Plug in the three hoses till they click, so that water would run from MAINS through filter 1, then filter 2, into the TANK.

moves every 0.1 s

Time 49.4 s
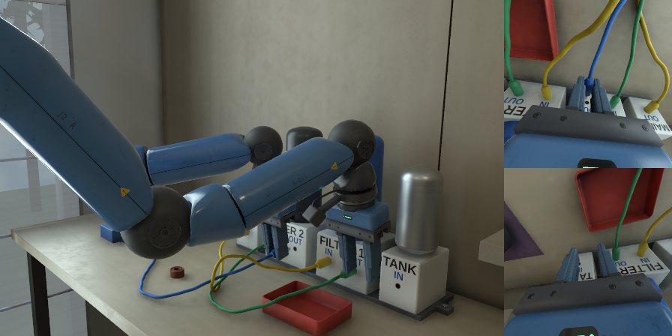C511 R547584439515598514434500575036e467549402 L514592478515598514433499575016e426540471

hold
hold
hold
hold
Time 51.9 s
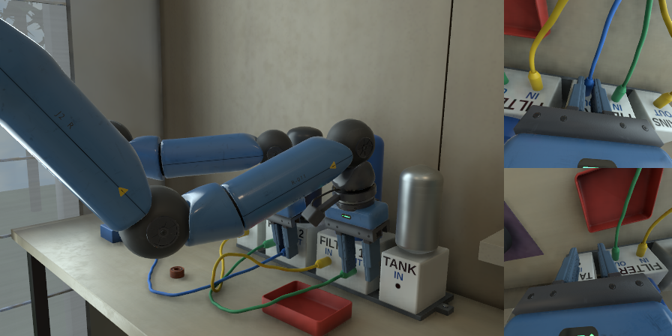C511 R546584439515598514434500575036e467549402 L519593485515598514433499574016e431534474

L513500512501500498500
L516500514
L514500512
L514500512
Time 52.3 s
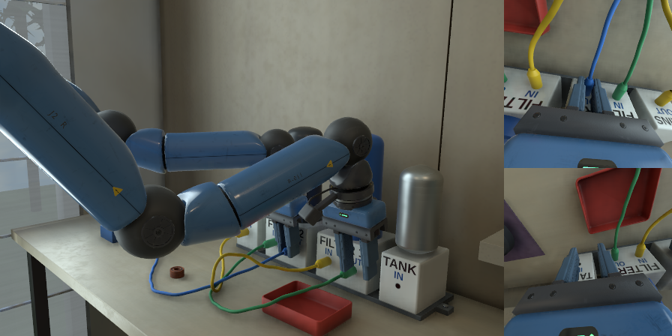C511 R545583438516598514434500575036e467549402 L520593486514598514433499575016e434530475

L514500512
L513500511
L508500507
L503500502501500497500
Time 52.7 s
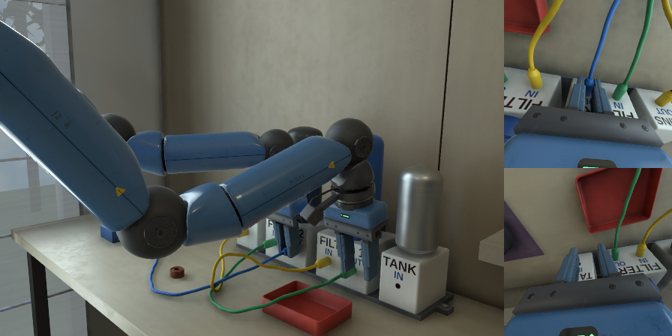C511 R546583439515598514434500575036e467549402 L520593486515598514433499575016e433531475

L500500499
L498500498500500499500
L498500498
L498500498
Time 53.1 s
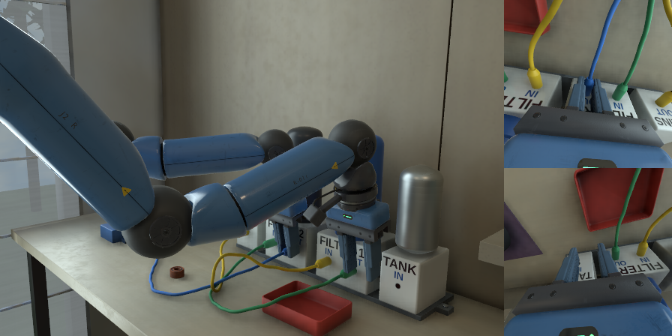C511 R547584440515598514434500575036e467549402 L520593486516598514433500575016e431534475

hold
hold
L497500497500500500520
L497500497
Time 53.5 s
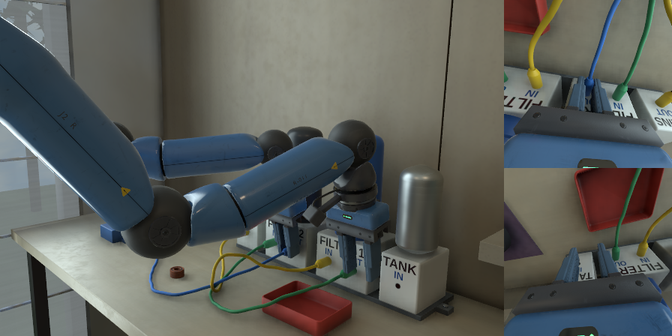C511 R547584440515598514434500575036e467549402 L520593486516598514433500575016e430534475

hold
hold
hold
hold
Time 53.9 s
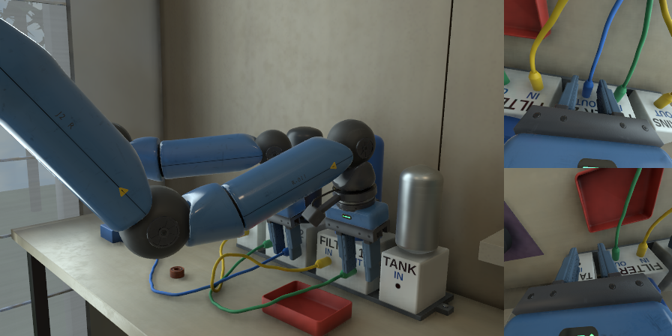C511 R546584439515598514434500575036e467549402 L519593485516598514433500575036e430534474

R499498502500499499500 L500498500
R491492508501497498500 L496488498
R481484514501495496500 L489476497
R471476521502492495500 L480470507501500499500
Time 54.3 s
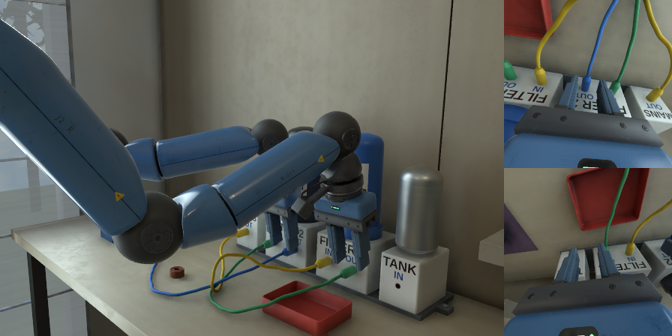C511 R541579444519597516429502571036e464551402 L516586485516598514434500575036e428537474

R464472527503490495503 L473470521503500499500
R460474530503489494500 L469474532503500498500
R460477531503489494500 L469477537503499498500
R459481532503489495500 L469480539503499498500
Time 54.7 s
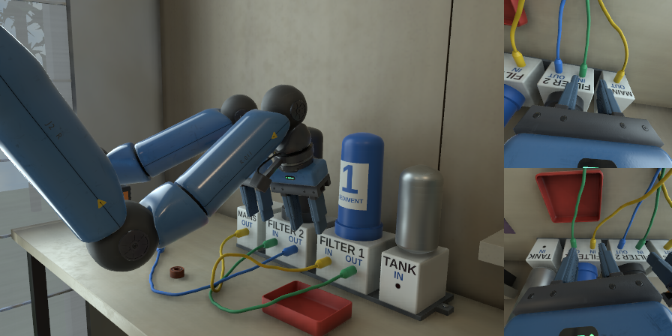C511 R524568457524594524419506558039e455555405 L503574499520596519433499574036e419546478

R458486532503488496500 L469481540504500498500
R457491532503488498500 L468483540504500498500
R455493533502488499500 L467483540504500497500
R454497533501487499503 L467484541504500497500
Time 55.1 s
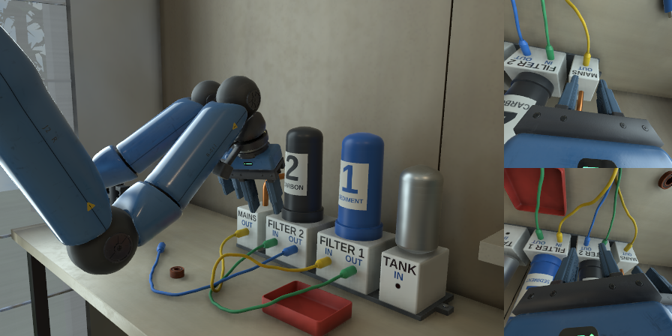C511 R505564472523592531410508543039e447558409 L489567516524594524433498574036e410552484

R454501533501487500500 L467486541504500497500
R455504532500488501500 L467486540504500497500
R455506532499488501504 L467486540504500497500
R455509531498488502500 L467487540504499497500
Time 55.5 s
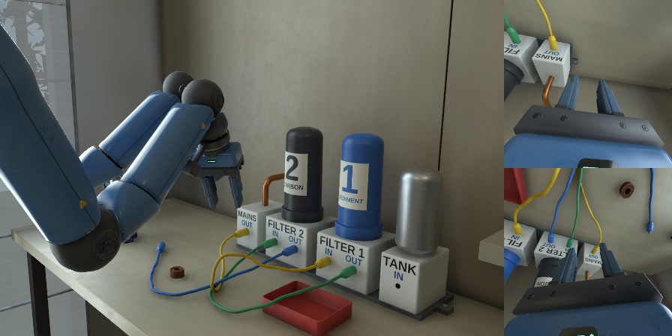C511 R485566487516593534403507525043e439558413 L475561535529591529433498574036e401556490

R455512530498488502500 L468488540504499498500
R456515529497488503500 L467489541504500498500
R457519529495488503500 L467490541504500498500
R459524528494489503500 L467492541504500498500
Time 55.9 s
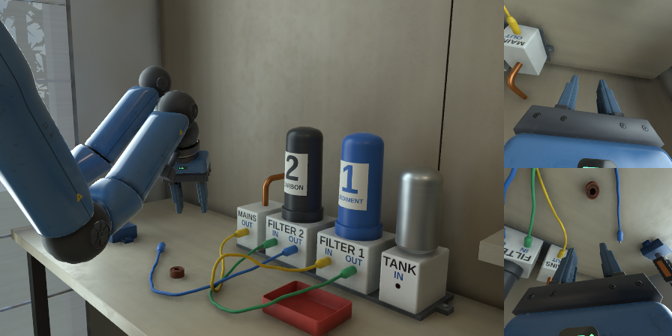C511 R465574500506595530400505507043e434557418 L461556553533588534433496574036e394557497

R460527526494489503503 L466493541503500498500
R462529524495490502500 L466494540503499498500
R465530523496491502500 L468494538503499498500
R471526518497492502500 L474496531503500499500
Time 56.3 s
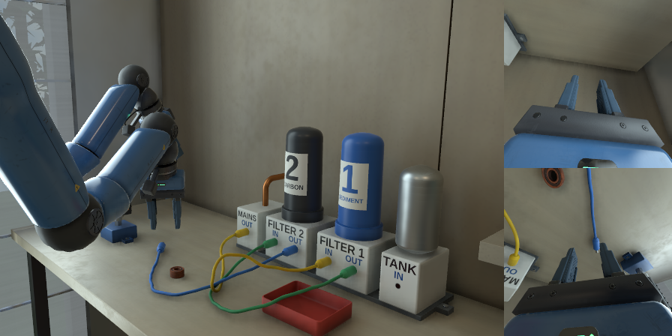C511 R449587511499597522400501492043e429555424 L446554571535586538433495574036e388557503

R479519513498494501500 L481498523
R490509507499497500500 L490499512
hold
R500500499
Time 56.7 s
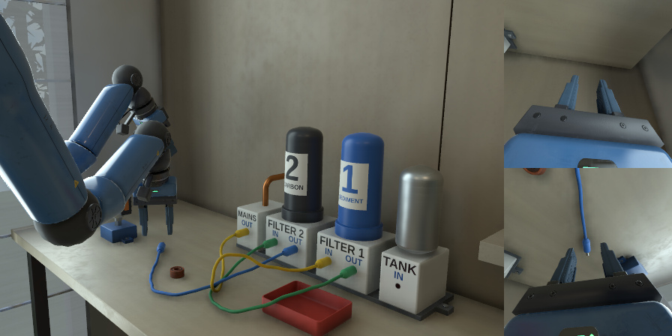C511 R445591514498598521401501488046e428554427 L443553575535585539433494574036e386557506

R500500499
hold
hold
hold
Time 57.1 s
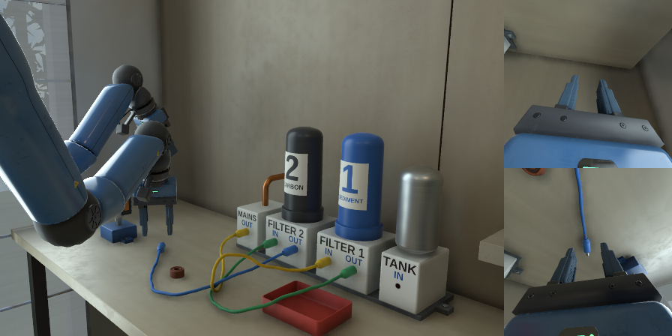C511 R445591514498598521401501488046e428554426 L443553575535585539433494574036e386557506

hold
R501507503500502500497
R502515507500505500500
R502521509500505501500
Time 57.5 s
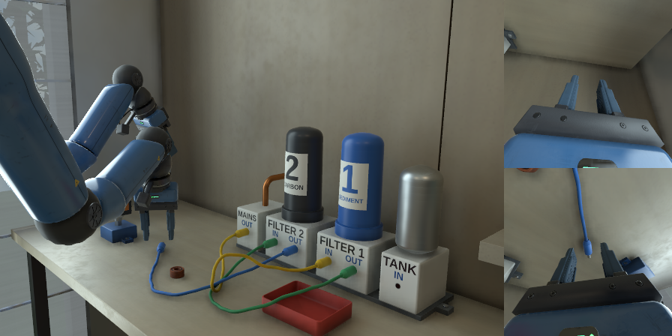C511 R446595516499598521400500492046e428554427 L443553575535585539433494574036e386557506

R501523509500504501500
R500520506500502500494
R500514503
R500507501
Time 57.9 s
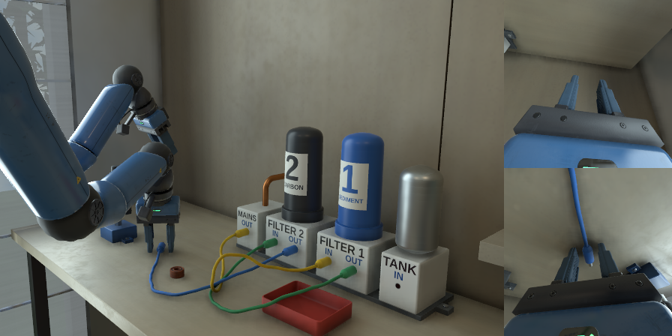C511 R446603518499598520400500495038e428553429 L443553575535585539433494574036e386557506

hold
hold
R500500499500501500462
hold
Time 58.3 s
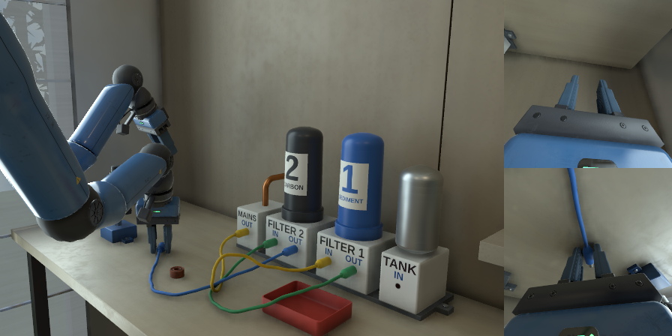C511 R446604518499598521400500496018e428553428 L443553575535585539433494574036e386557506

R500500500500500500500
hold
hold
hold
R500486500
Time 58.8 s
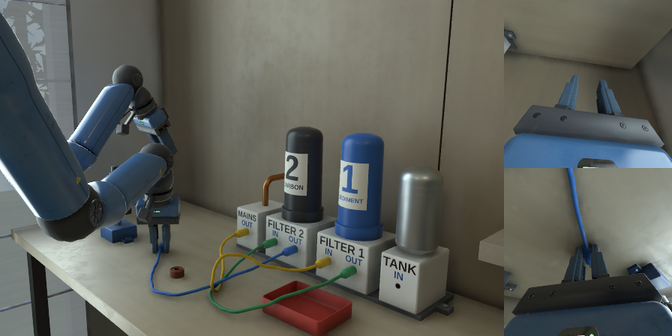C511 R446603518499598520400500495016e428553429 L443553575535585539433494574036e386557506

R501472498
R508463492501504500500
R517460484501509500500
R526464477502513499500
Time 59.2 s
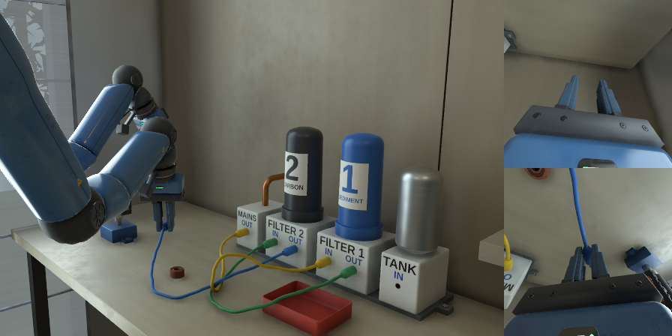C511 R451587513501597523400500504016e429553427 L443553575535585539433494574036e386557506

R532470473503515499500
R535473470504517499500
R536473470505517498500
R536475470506516498500
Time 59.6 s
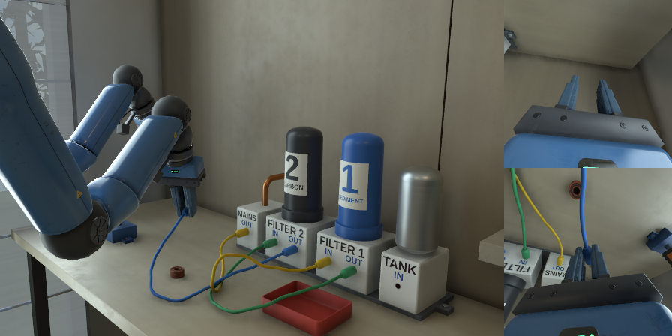C511 R466574500510595529404501529016e433557420 L443553575535585539433494574036e386557506

R537477470506515498500
R538481469505514498500
R539483468504513498500
R540487468503512498500
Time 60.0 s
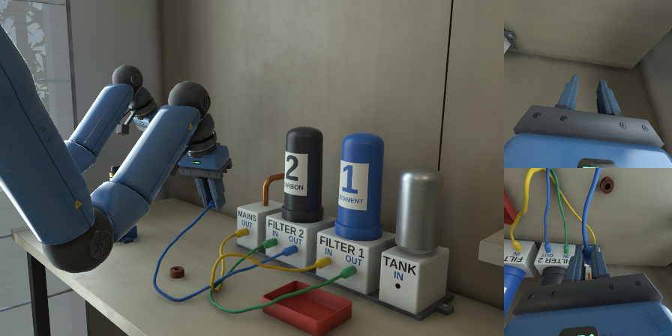C511 R483566486519593533412500548016e437559413 L443553575535585539433494574036e386557506

R540491468501510498500
R541495467500509498500
R541498466499508498500
R541501467499506499500
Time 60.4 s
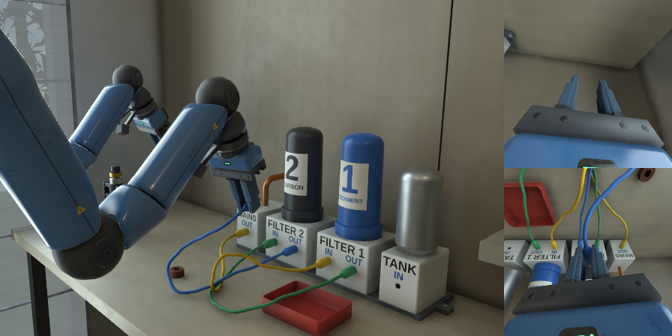C511 R501564471525592530419502559016e442559408 L443553575535585539433494574036e386557506

R541504467498506500500
R541508467497506500500
R541511468496506501500
R540513469496505503500
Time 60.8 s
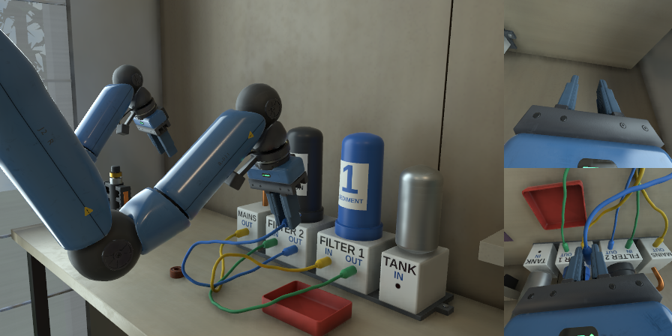C511 R519569456525594524425503566016e449558404 L443553575535585539433494574036e386557506

R538515469496505504500
R538517470496505504500
R538519470496504504500
R537520471496504505500
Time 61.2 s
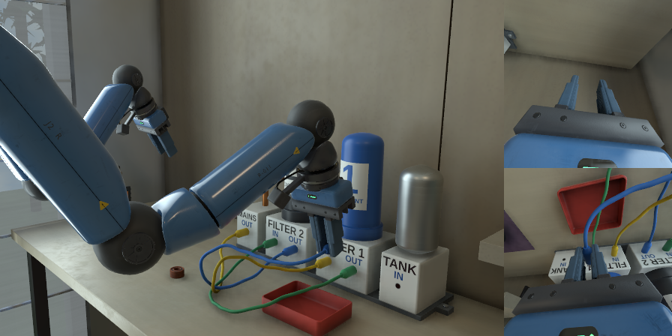C511 R536577443519597517429501571016e458555402 L443553575535585539433494574036e386557506

R537521472497504504500
R536525478498504503500
R533528485499503502500
R524526496499502501500
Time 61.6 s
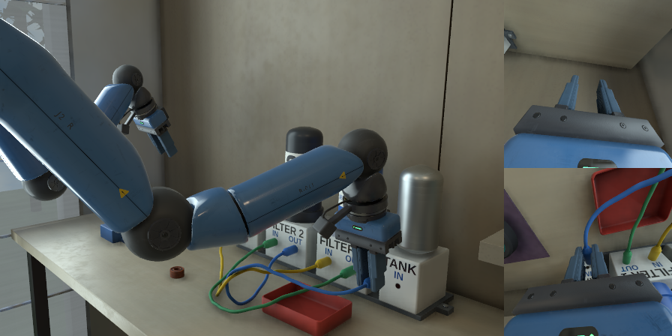C511 R551588434515598514433499574016e468549399 L443553575535585539433494574036e386557506

R514521505
R506512506
hold
hold
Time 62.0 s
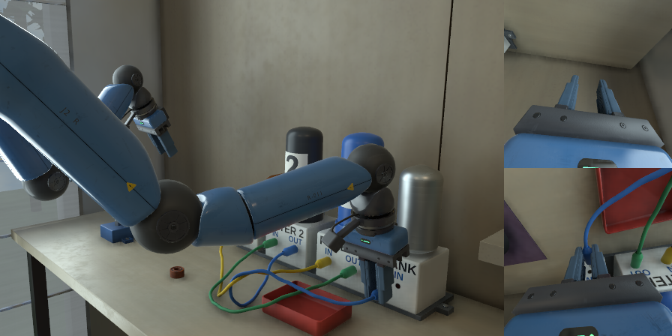C511 R554593436515598513433500575016e470547400 L443553575535585539433494574036e386557506

R500499500
R501500500
R506500501
R510499503
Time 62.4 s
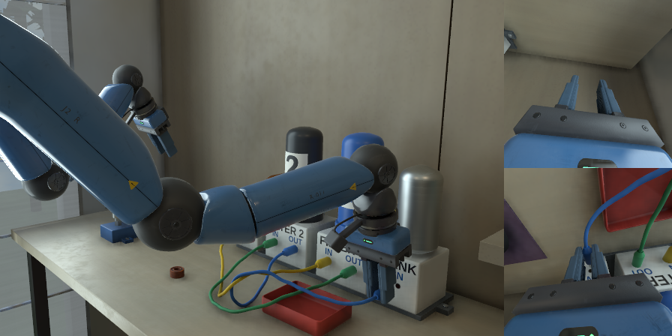C511 R555593436515598514433500575016e471546401 L443553575535585539433494574036e386557506

R510499504
R507499504
R504499504
R504499504
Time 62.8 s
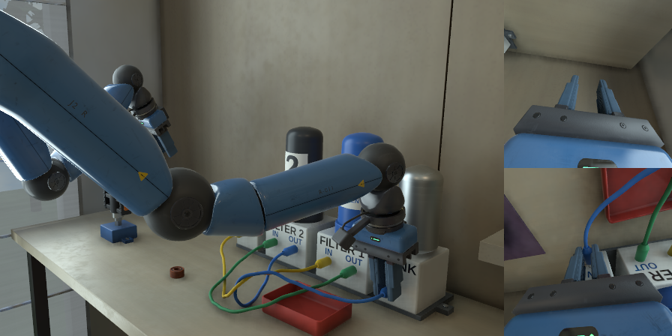C511 R558593438515598514433500575016e475543402 L443553575535585539433494574036e386557506

R505500504
R506500505501500499500
hold
hold
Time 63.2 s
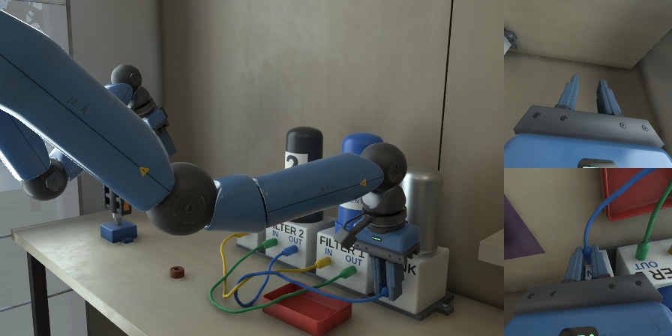C511 R559593438515598514433500575016e476541403 L442553575535585539433494574036e386557506

L502501501500500500500
hold
R506500504
R509500508
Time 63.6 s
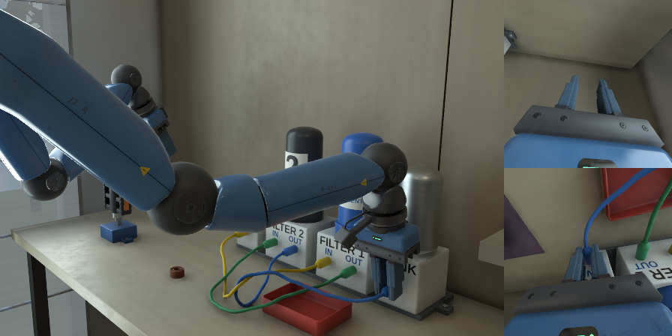C511 R559593439514598514433499575016e476541403 L442553575536585539433494574036e386557506

R514499512501500498500
R515499513
R518500515503500496500
R519500515 L504503503
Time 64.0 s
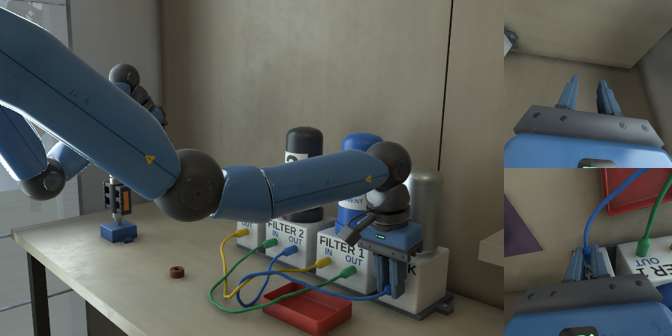C511 R561593440514598513433499575016e479538404 L442552574536585539433494574036e386557506

hold
R515499512502500496500
R514500511
R510500507502500496500
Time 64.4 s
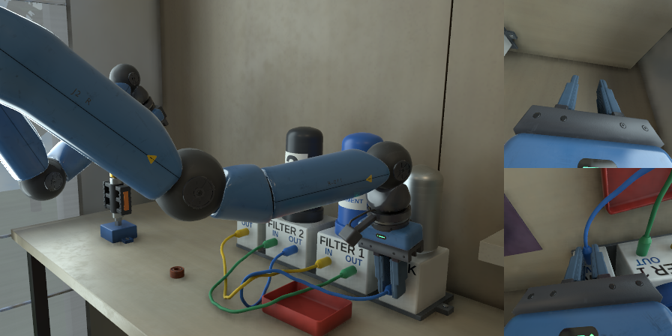C511 R561593440514598513433499574016e479537405 L442552574536585539433494574036e386557506

R505500502502500497500
R501500500501500498500
R499499499
R499499499
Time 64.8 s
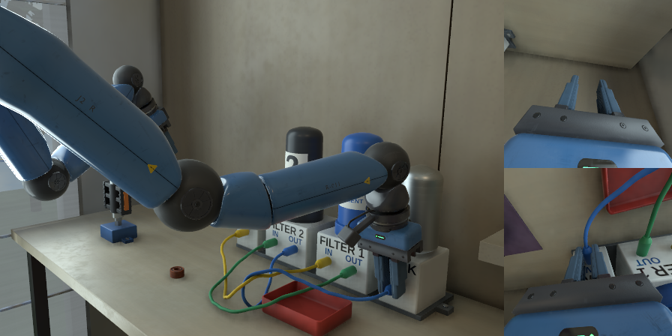C511 R561593440515598513433500575016e477540404 L443554576535585539433494574036e386557506

hold
hold
R499499499501500500520
hold
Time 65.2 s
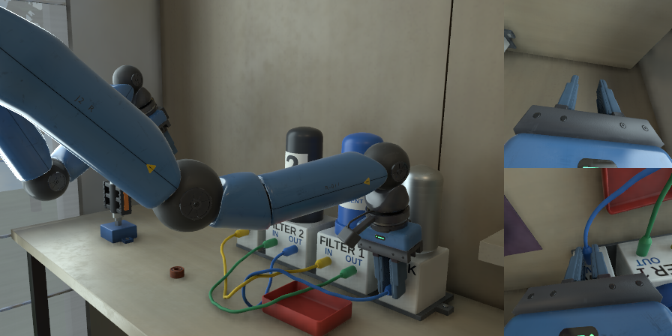C511 R561593440515598514433500575016e477540404 L443553575535585539433494574036e386557506

R498499498500500500500
R498499498
hold
hold
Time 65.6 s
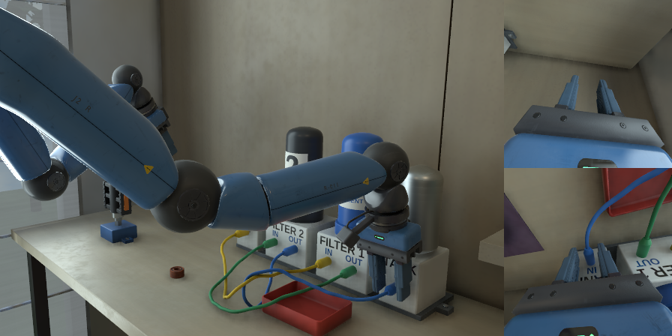C511 R560593439515598514433500575036e477541403 L443553575535585539433494574036e386557506

R498494498 L500500500500500500514
R494483494
R488472489501500498519 L500499500500500500529
R482465483502500495500
